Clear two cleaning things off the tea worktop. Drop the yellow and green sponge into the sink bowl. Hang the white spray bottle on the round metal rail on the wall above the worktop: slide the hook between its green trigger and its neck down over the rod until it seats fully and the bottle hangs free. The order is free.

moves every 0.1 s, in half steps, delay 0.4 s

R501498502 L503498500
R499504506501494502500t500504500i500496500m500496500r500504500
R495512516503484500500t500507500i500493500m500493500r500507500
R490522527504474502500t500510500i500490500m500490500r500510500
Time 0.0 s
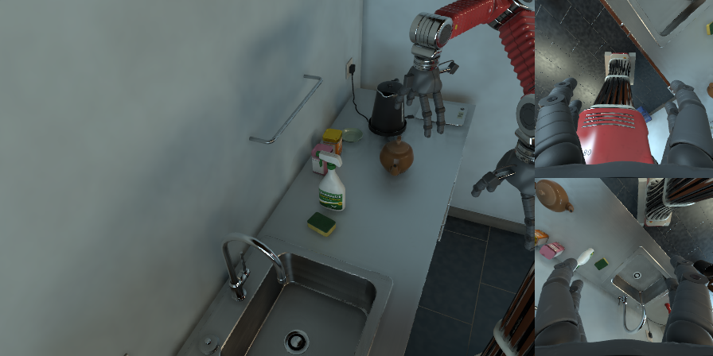C541 R586656477500600500528500404126t518426647i518574647m482574647r482426647e652608525 L603654383500600500472500596126t518574647i518426647m482426647r482574647e622614306

R486530535505466504500t500510500i500490500m500490500r500510500
R487534540508462504500t500509500i500489500m500489500r500511500
R487532540508462504500t500507500i500489500m500489500r500511500
R486532538508462504500t500505500i500489500m500489500r500511500
R486532538507462502500t500505500i500489500m500489500r500511500
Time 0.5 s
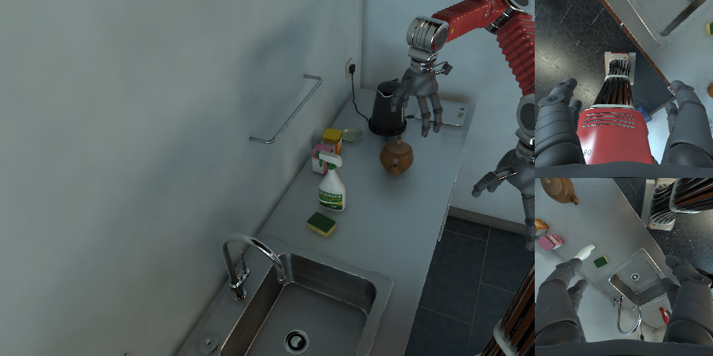C541 R584660482499600502541502409114t518435647i518565647m482565647r482435647e652611527 L604654383500600500472500596126t518574647i518426647m482426647r482574647e622614306

R486534538507460502500t500506500i500489500m500489500r500511500 L500498500
R485534541506462505500t500507500i500489500m500489500r500511500
R487534540506462505500t500508500i500489500m500489500r500511500
R487532540508462504500t500509500i500496500m500496500r500504500
R486532538508462504500t500509500i500495500m500495500r500505500
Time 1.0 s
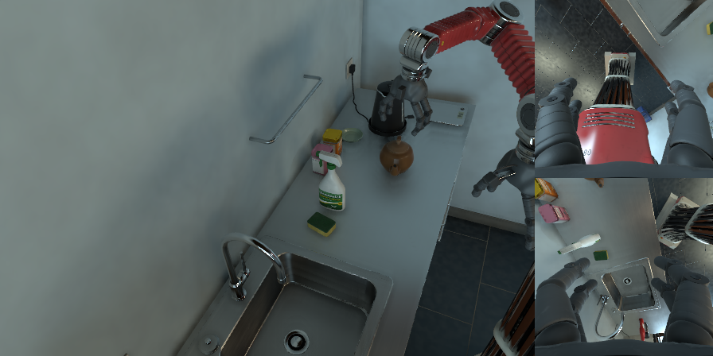C541 R580670492494600507571509430088t518445647i518549647m482549647r482451647e652622532 L604654383500600500472500596126t518574647i518426647m482426647r482574647e622614306

R483532538508462504500t500509500
R482532536508462504500t500499499
R481532534508462504500t500509499i500482497m500482497r500518497
R478532531508462504500t500502500i500499500m500499500r500501500
R477532530510462503500t500505500i500496499m500496499r500504499
